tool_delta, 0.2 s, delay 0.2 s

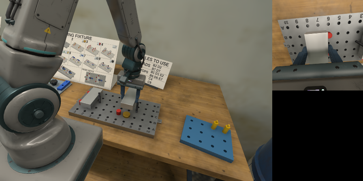R 10 426 534, 0 100 0, -97 0 26, 56. Base. Camera 552, 5 58 81, 100 -9 0

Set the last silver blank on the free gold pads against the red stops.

R501503531500500500484 B500500500
